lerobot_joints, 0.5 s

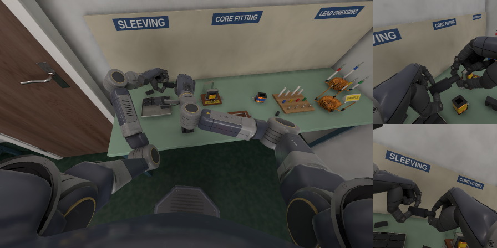R joints 13 60 -87 97 -18 -72 102, 571 80 1019, 64 35 -68, 76 -15 63, 4, tips 16 32 125, 16 59 126, 6 44 68, -10 42 61, -21 41 54. L joints -10 37 30 90 35 -85 -23, 598 134 993, 19 -53 -83, -89 26 -37, 12, tips 17 -27 107, 18 -65 107, 6 -44 68, -10 -42 60, -21 -40 55. Torso joints 576. Base. Head 4 57. Camera 104 5 1424, 54 4 -84, 7 -100 0
{"right_j1.pos": 13.0, "right_j2.pos": 59.5, "right_j3.pos": -87.5, "right_j4.pos": 97.2, "right_j5.pos": -18.3, "right_j6.pos": -72.0, "right_j7.pos": 102.2, "right_grip.pos": 5, "right_thumb_x.pos": 15.6, "right_thumb_y.pos": 32.5, "right_thumb_z.pos": 124.5, "right_index_x.pos": 15.6, "right_index_y.pos": 59.5, "right_index_z.pos": 125.5, "right_middle_x.pos": 6.4, "right_middle_y.pos": 44.3, "right_middle_z.pos": 67.7, "right_ring_x.pos": -10.2, "right_ring_y.pos": 41.6, "right_ring_z.pos": 60.5, "right_little_x.pos": -21.3, "right_little_y.pos": 40.6, "right_little_z.pos": 54.4, "left_j1.pos": -10.1, "left_j2.pos": 36.9, "left_j3.pos": 30.1, "left_j4.pos": 90.0, "left_j5.pos": 34.6, "left_j6.pos": -84.9, "left_j7.pos": -23.3, "left_grip.pos": 13, "left_thumb_x.pos": 17.4, "left_thumb_y.pos": -26.9, "left_thumb_z.pos": 107.1, "left_index_x.pos": 17.8, "left_index_y.pos": -64.8, "left_index_z.pos": 107.5, "left_middle_x.pos": 6.1, "left_middle_y.pos": -43.8, "left_middle_z.pos": 67.8, "left_ring_x.pos": -9.6, "left_ring_y.pos": -41.7, "left_ring_z.pos": 60.2, "left_little_x.pos": -21.5, "left_little_y.pos": -40.0, "left_little_z.pos": 54.7, "t1.pos": 576.4, "forward.pos": 0.0, "left.pos": 0.0, "turn_left.pos": 0.0, "pan.pos": 3.8, "tilt.pos": 57.2}

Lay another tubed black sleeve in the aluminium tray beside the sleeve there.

{"right_j1.pos": 10.6, "right_j2.pos": 59.5, "right_j3.pos": -86.6, "right_j4.pos": 94.8, "right_j5.pos": -18.7, "right_j6.pos": -71.7, "right_j7.pos": 102.7, "right_grip.pos": 2, "right_thumb_x.pos": 15.6, "right_thumb_y.pos": 33.4, "right_thumb_z.pos": 124.5, "right_index_x.pos": 15.6, "right_index_y.pos": 58.5, "right_index_z.pos": 125.5, "right_middle_x.pos": 6.3, "right_middle_y.pos": 44.3, "right_middle_z.pos": 67.9, "right_ring_x.pos": -10.3, "right_ring_y.pos": 41.6, "right_ring_z.pos": 60.7, "right_little_x.pos": -20.8, "right_little_y.pos": 40.7, "right_little_z.pos": 54.3, "left_j1.pos": -10.1, "left_j2.pos": 36.9, "left_j3.pos": 30.1, "left_j4.pos": 90.0, "left_j5.pos": 34.6, "left_j6.pos": -84.9, "left_j7.pos": -23.3, "left_grip.pos": 10, "left_thumb_x.pos": 16.8, "left_thumb_y.pos": -28.1, "left_thumb_z.pos": 106.2, "left_index_x.pos": 18.4, "left_index_y.pos": -61.1, "left_index_z.pos": 105.9, "left_middle_x.pos": 6.1, "left_middle_y.pos": -43.4, "left_middle_z.pos": 67.7, "left_ring_x.pos": -9.7, "left_ring_y.pos": -41.7, "left_ring_z.pos": 60.3, "left_little_x.pos": -21.2, "left_little_y.pos": -39.9, "left_little_z.pos": 54.7, "t1.pos": 576.4, "forward.pos": 0.1, "left.pos": -0.2, "turn_left.pos": 0.0, "pan.pos": 3.9, "tilt.pos": 57.0}
